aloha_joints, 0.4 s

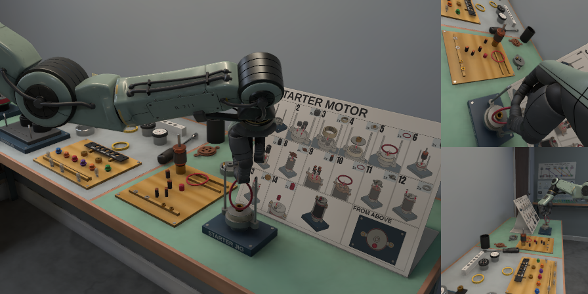R joints -1 47 54 33 -103 -90, 713 111 131, 1 -8 -100, -13 99 -8, 0, tips 22 49 129, 25 62 131, 8 53 78, -13 51 69. Torso joints 733. Base. Camera 764 -689 580, -10 90 -42, 99 11 -1
[-0.014, 0.827, 0.935, 0.582, -1.799, -1.564, 0.00, 0.022, 0.049, 0.129, 0.025, 0.062, 0.131, 0.008, 0.053, 0.078, -0.013, 0.051, 0.069, 0.733, 0.000, 0.000, 0.000]

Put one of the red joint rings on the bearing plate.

[-0.026, 0.829, 0.921, 0.545, -1.790, -1.585, 0.00, 0.023, 0.054, 0.127, 0.026, 0.058, 0.128, 0.008, 0.053, 0.078, -0.014, 0.050, 0.070, 0.733, 0.000, 0.000, -0.001]
